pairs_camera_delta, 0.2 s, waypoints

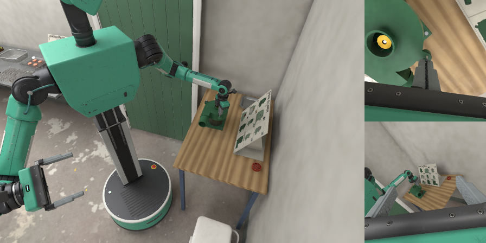R -316 154 606, 87 -28 41, 42 86 -29, 110. L 258 -61 1410, 1 70 71, 32 67 -67, 2. Base. Camera 1151, -2 -70 -72

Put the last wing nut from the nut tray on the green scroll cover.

R: position x=+0 y=+0 z=+0 | L: position x=+0 y=+3 z=+4 rotation rx=+0.0 ry=+0.0 rz=+0.0 grip=-2 | base forward=+0 left=+0 turn_left=+0.0
